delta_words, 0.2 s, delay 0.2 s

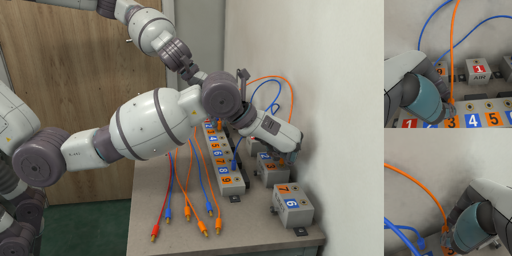R 216 449 669, 24 88 40, 82 3 -57, 0, tips 21 44 153, 24 70 155, 8 56 78. L 77 467 909, 8 89 -45, -95 -6 -30, 0, tips 21 -44 154, 24 -71 156, 9 -56 78. Camera 1372, -1 47 88, 100 2 0

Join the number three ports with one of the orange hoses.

R right 1 down 9 away 1 tipaway 0t503517495i503483494m500500500 L down 9 tipaway 0t502481494i503520493
